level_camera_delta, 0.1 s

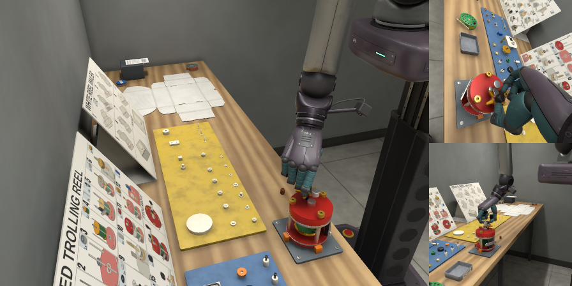R 190 486 583, 1 100 0, -37 0 -93, 12, tips 17 28 107, 18 66 108, 6 44 74, -10 40 66, -21 39 59. Base. Camera 614, -1 53 85, 100 3 0

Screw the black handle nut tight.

R500500500500500500494t500505500i500495500m500500501r500500500l500500500 B500500500
